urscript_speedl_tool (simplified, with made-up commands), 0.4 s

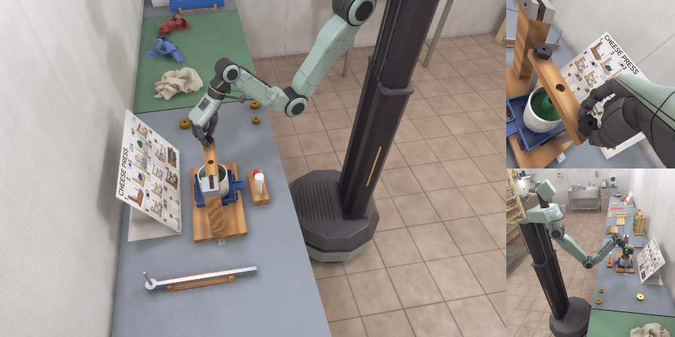R -192 909 943, -1 100 0, -79 -1 -62, 4, tips 1 39 148, 40 72 150, 8 54 84, -13 50 74. Base. Camera 1969, -2 75 66, 100 3 0

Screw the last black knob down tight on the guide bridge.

speedl(in_tool([0.000, 0.000, 0.000, 0.00, 0.00, 0.00]), a=5)
rq_move(255)
set_thumb([0.017, -0.005, -0.001])
set_index([-0.011, 0.002, 0.000])
set_middle([0.000, 0.000, 0.000])
set_ring([0.000, 0.000, 0.000])
set_base([0.000, 0.000, 0.000])
